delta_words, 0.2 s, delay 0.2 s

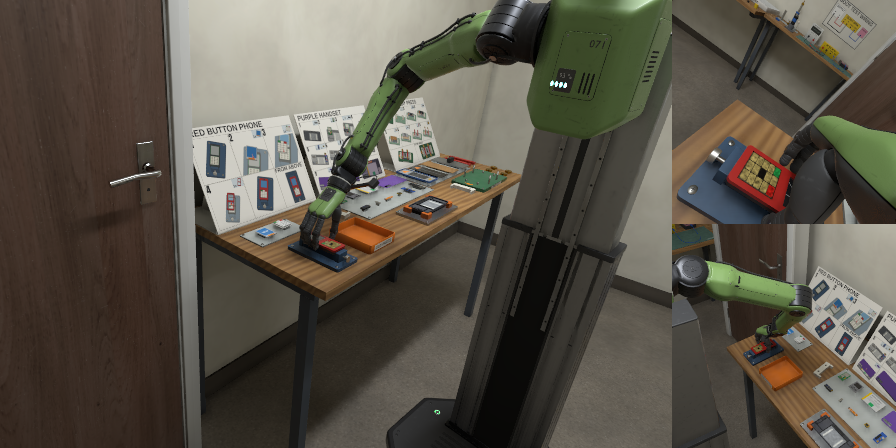R 18 539 1105, -2 100 -3, -62 -4 -78, 58, tips 15 10 124, 21 83 125, 4 83 125, -12 84 122. Base. Camera 584, 4 40 91, 100 -10 0

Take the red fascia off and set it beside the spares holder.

R right 0 close 22t500512500i500488500m500488500r500488500 B500500500
